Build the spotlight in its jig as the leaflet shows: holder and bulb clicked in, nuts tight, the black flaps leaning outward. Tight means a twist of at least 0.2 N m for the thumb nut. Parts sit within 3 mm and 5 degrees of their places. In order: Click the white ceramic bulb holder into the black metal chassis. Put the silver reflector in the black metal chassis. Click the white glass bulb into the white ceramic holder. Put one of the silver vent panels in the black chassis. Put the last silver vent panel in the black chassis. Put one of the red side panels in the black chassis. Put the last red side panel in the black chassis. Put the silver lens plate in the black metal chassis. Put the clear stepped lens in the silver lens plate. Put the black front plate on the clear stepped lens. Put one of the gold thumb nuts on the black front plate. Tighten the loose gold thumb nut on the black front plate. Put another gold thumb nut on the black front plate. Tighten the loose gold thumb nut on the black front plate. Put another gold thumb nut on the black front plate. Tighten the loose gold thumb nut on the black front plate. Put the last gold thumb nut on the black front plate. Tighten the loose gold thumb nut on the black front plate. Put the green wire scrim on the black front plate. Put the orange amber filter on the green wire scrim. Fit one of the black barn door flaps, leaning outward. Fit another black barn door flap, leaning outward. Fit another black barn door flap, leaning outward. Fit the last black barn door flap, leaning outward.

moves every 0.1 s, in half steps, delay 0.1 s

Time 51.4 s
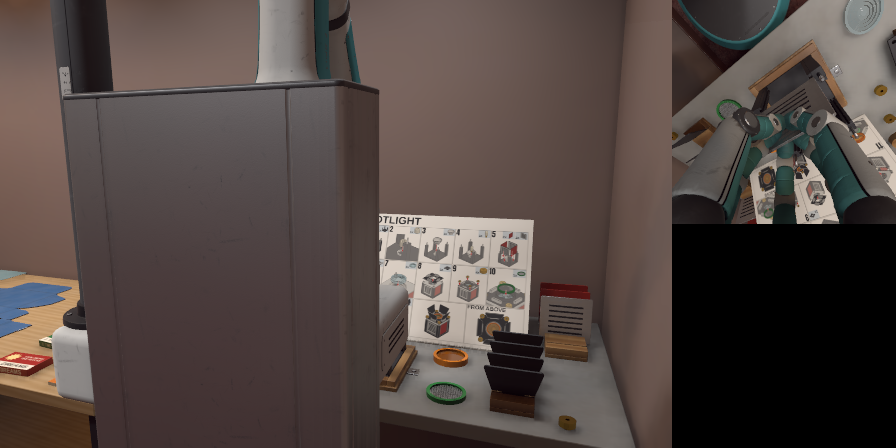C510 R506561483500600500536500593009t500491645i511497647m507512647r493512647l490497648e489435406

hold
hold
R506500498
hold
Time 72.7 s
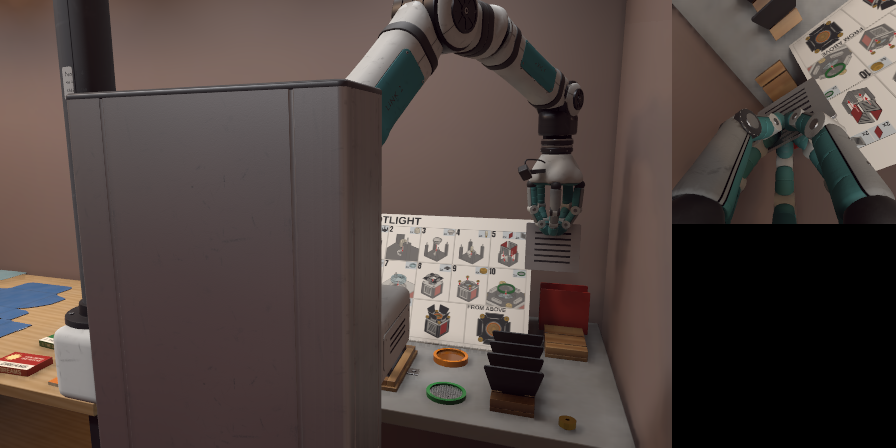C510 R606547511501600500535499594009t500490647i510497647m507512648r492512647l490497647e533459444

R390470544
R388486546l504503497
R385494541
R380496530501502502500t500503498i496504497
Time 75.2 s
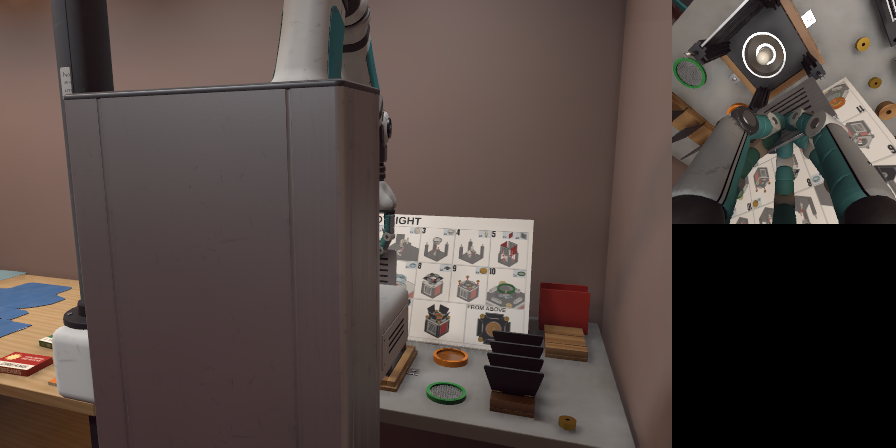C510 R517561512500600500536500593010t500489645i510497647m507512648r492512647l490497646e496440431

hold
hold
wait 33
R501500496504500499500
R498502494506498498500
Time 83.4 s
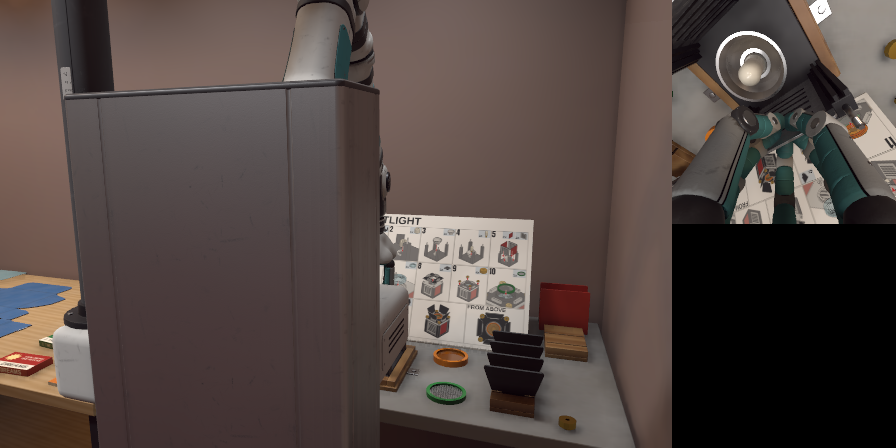C510 R517588512502600505535495594010t500489645i510498647m507512648r492512647l490497646e499447445

hold
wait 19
Rt500502499i498505498
Rt500497499i503503499m500497497r500498498l498502499
Rt500489500i512501500m504503498r496503499l490500500
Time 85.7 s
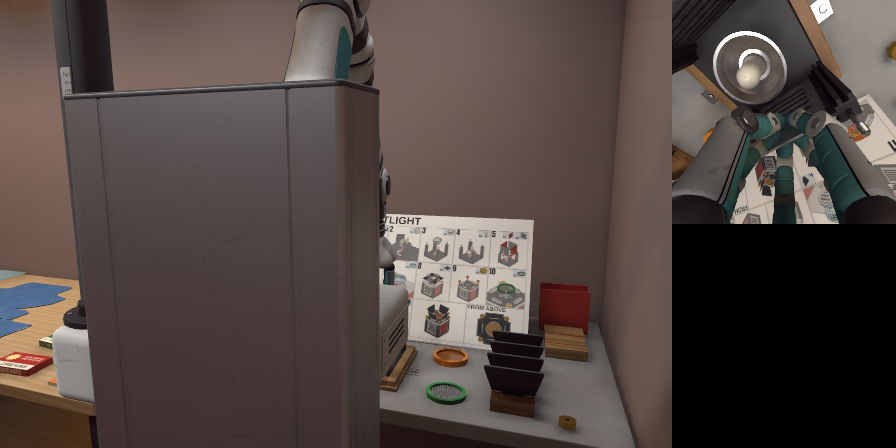C510 R517589512502600505535495594010t500489645i510498647m507512648r492512647l490497646e500448446

Rt500484501i517499501m507507499r494507500l485498501
Ri516497501m507507500r494507500l485497501
Rt500494501i511496501m506506501r495506501l490496501
Ri503497500m503502500r498502500l497498500
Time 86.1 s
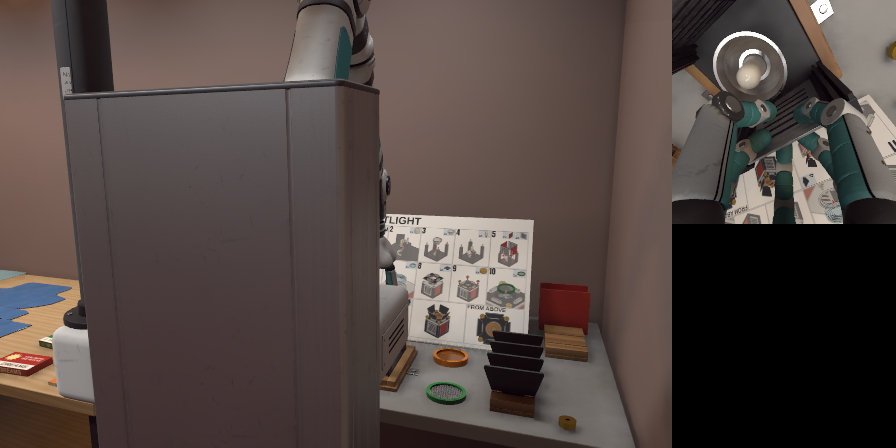C510 R517589512502600505535495594032t500474646i525496647m513519646r487518646l476495647e500448446

Rt500501500i499499500m501500500l500499500
Ri497499500l502500500
hold
Rt500501500
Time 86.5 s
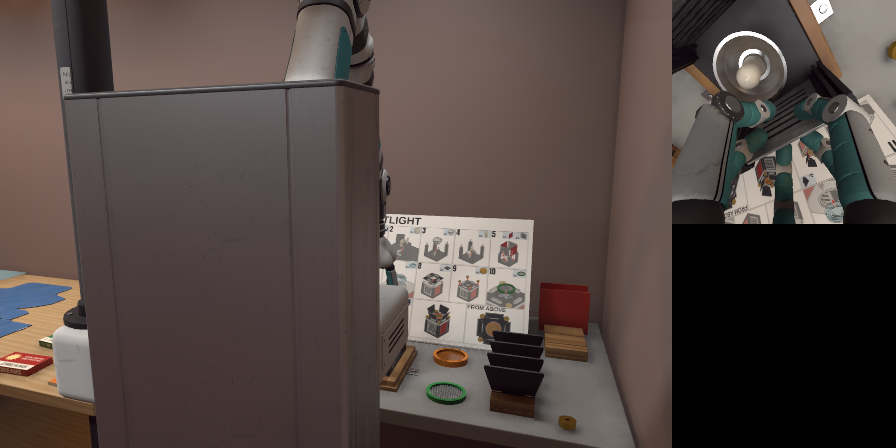C510 R517589512502600505535495594034t500474646i525493647m515520646r486520646l475493647e500448446

hold
Ri499500499
R501494498t500499500i500499499m500501500r499501500l500499499
R501472498t500500501
R508444498i500499500l500499500
R529418501
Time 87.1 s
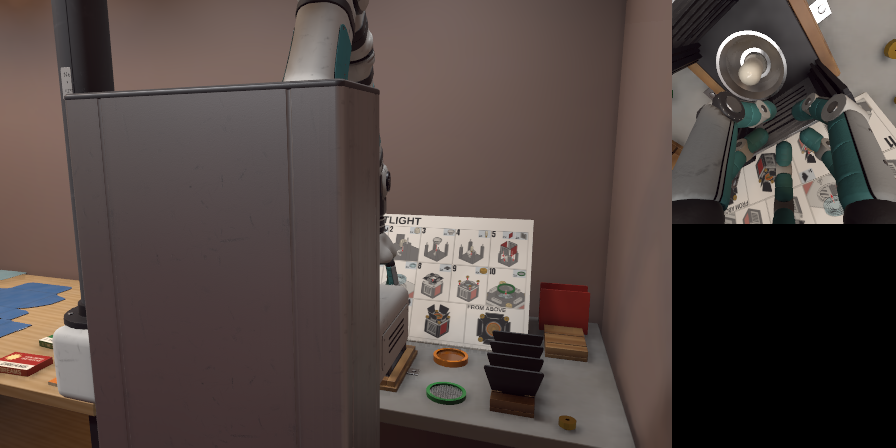C510 R517585512502600505535495594034t500474647i524492646m515520646r485520646l476493646e499447445

R552408503
R585420506t500500499
R608444510
R617470510
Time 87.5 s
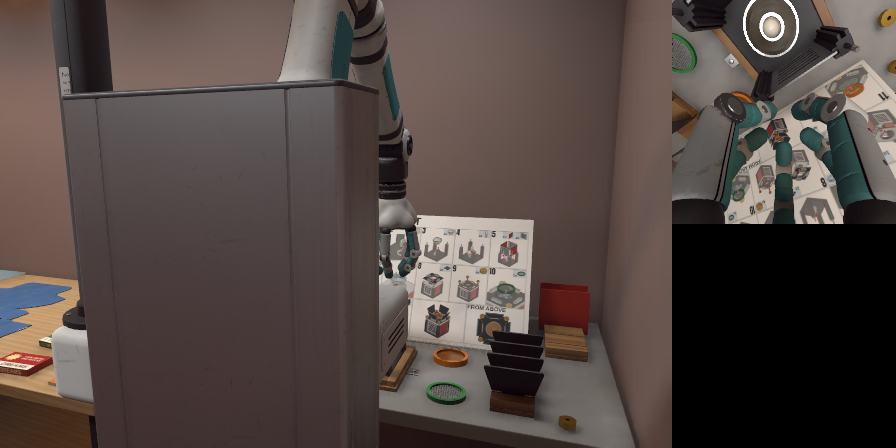C510 R531568513502600506535494594034t500475647i524492646m515520646r485521646l476492647e500442435

R610488508
R580508506499500498500
R548522502
R521518501
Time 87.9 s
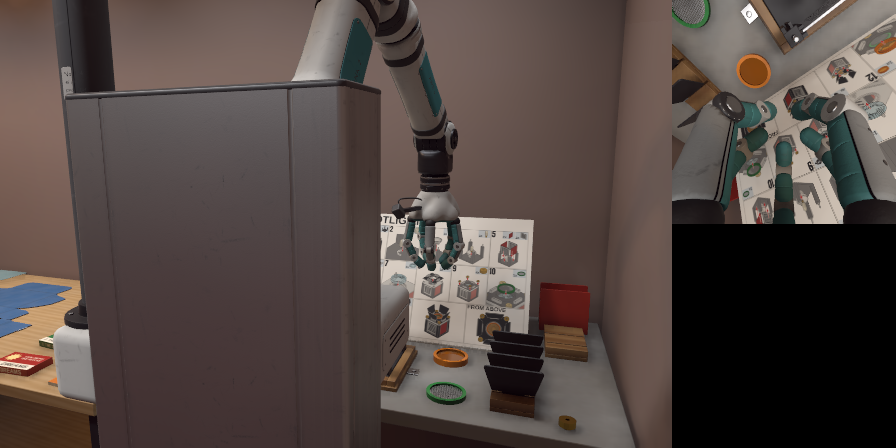C510 R551568515501600505535495594035t500475646i524492646m515520646r485521646l476492647e510446440

hold
R499498498
hold
hold
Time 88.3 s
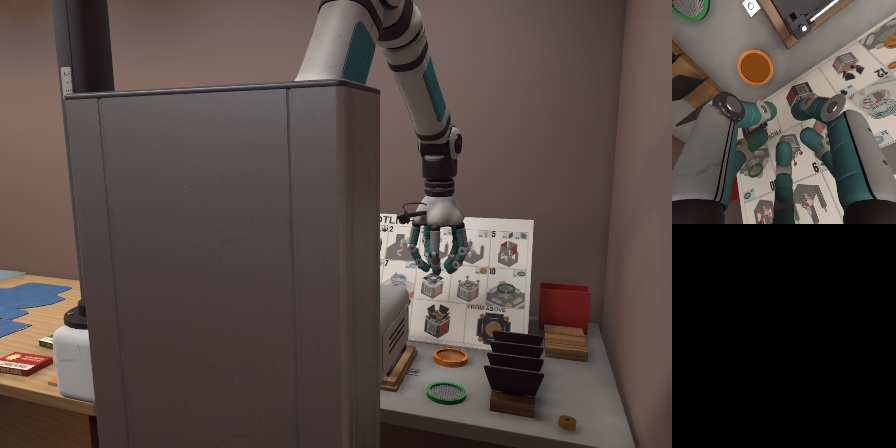C510 R552569516502600505535495594035t500475646i524492646m515520646r485521646l476492647e510447441

hold
hold
R499500498
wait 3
B503499500
B513496500
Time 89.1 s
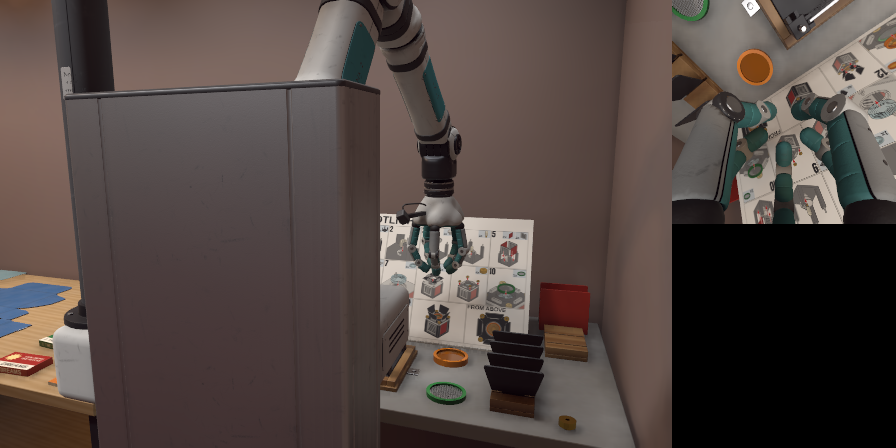C510 R552569516502600505535495594035t500475646i524492646m515520646r485521646l476492647e510447441

B524493500
B532491499
B534490499
B528492500
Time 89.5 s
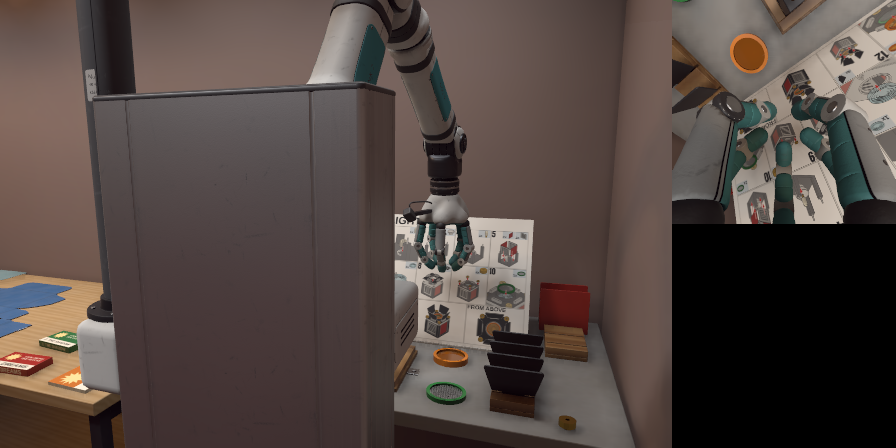C510 R559569524502600505535495594035t500475646i524492646m515520646r485521646l476492647e518447451

R499496496 B516496500
hold
hold
hold
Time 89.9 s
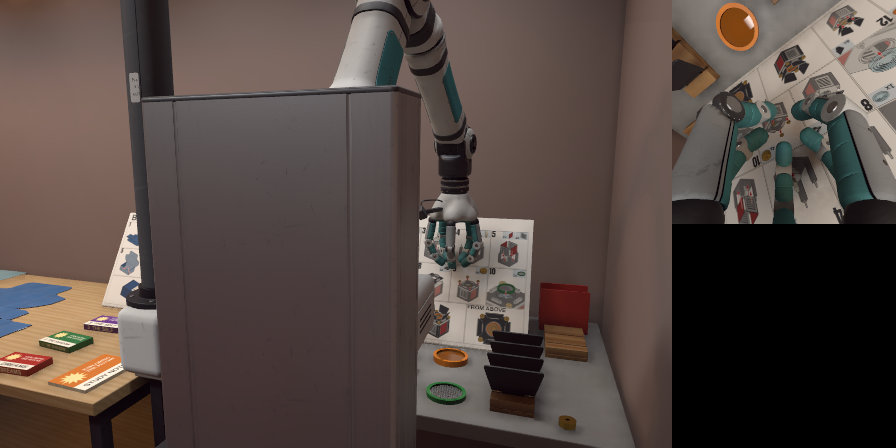C510 R563569530502600505535495594035t500475646i524492646m515520646r485521646l476492647e520447454

hold
hold
hold
hold
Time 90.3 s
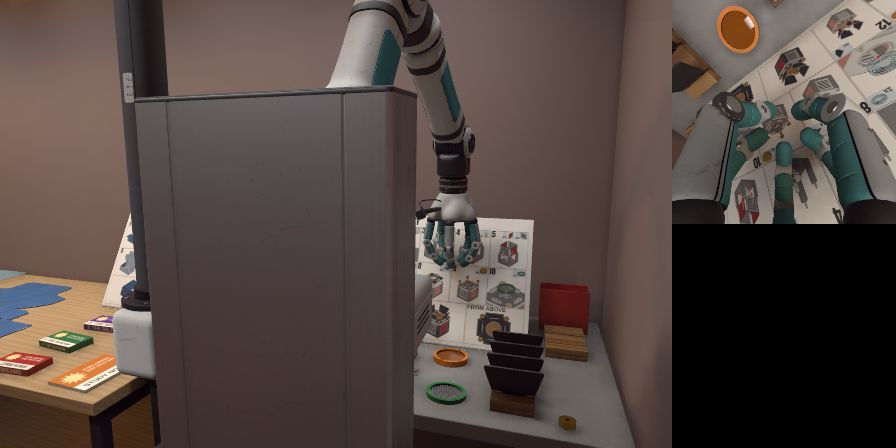C510 R562569529502600505535495594035t500475646i524492646m515520646r485521646l476492647e520447454

R503496495
R518488481
R536476464
R557462443498500501500
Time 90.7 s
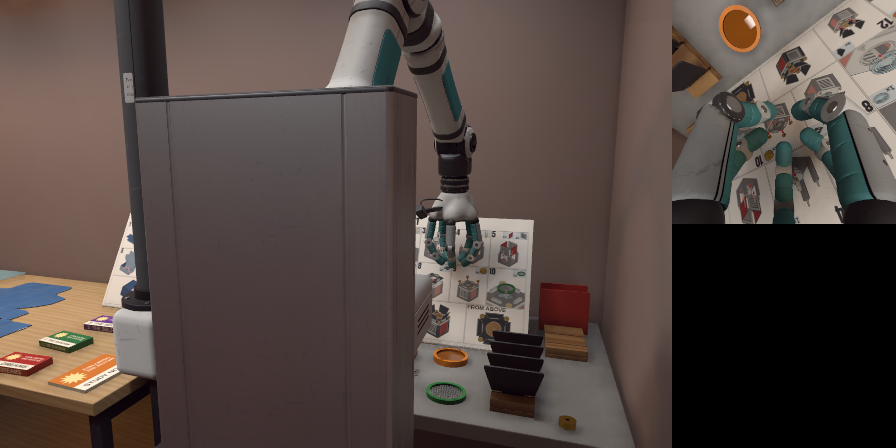C510 R565568527502600505535495594035t500475646i524492646m515520646r485521646l476492647e521446452

R575452432
R587444431498500501500
R593440436
R597438445496502501500
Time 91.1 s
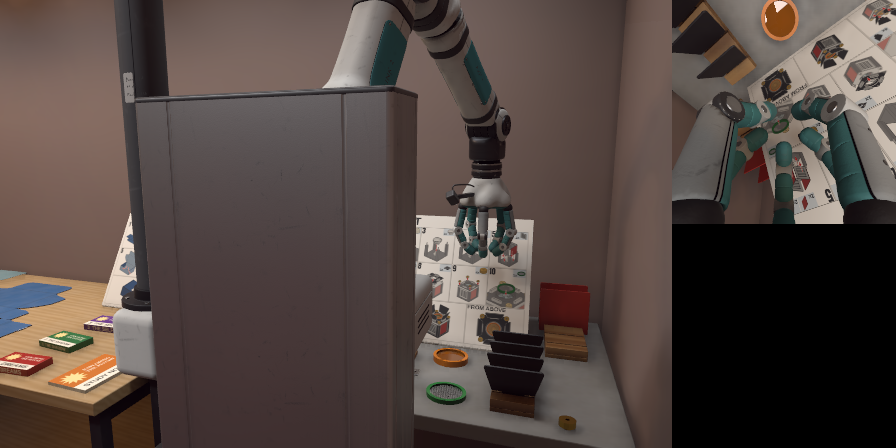C510 R579559515501600504535495594035t500475646i524492646m515520646r485521646l476492647e522444445

R601434461
R604432487
R601432514496500499500
R591440548
